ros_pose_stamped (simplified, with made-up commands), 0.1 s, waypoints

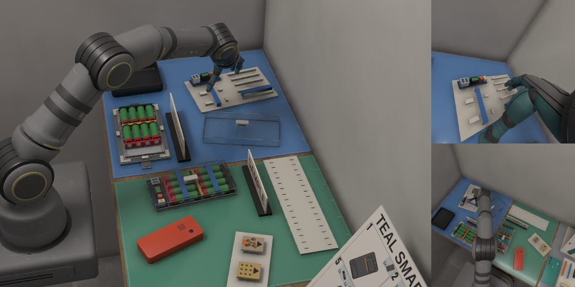R 530 345 79, -18 15 -97, 73 68 -3, 81, tips 13 -18 100, 18 94 102, 4 94 103. Base. Camera 223 -973 1043, 16 74 -66, 98 -21 1
pose: {position: {x: 0.5298, y: 0.3446, z: 0.0786}, orientation: {x: -0.397, y: -0.910, z: -0.034, w: 0.116}}
gripper: {position: 0.0806}
thumb: {thumb_x: 0.0127, thumb_y: -0.0179, thumb_z: 0.0997}
index: {index_x: 0.0176, index_y: 0.0938, index_z: 0.1017}
middle: {middle_x: 0.0037, middle_y: 0.0941, middle_z: 0.1031}
base: {forward: 0.0000, left: 0.0000, turn_left: 0.000}

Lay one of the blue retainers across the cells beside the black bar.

pose: {position: {x: 0.6075, y: 0.3615, z: 0.0676}, orientation: {x: -0.545, y: -0.821, z: -0.082, w: 0.152}}
thumb: {thumb_x: 0.0127, thumb_y: -0.0161, thumb_z: 0.1000}
index: {index_x: 0.0176, index_y: 0.0941, index_z: 0.1009}
middle: {middle_x: 0.0037, middle_y: 0.0951, middle_z: 0.1031}
base: {forward: 0.0000, left: -0.0006, turn_left: 0.000}
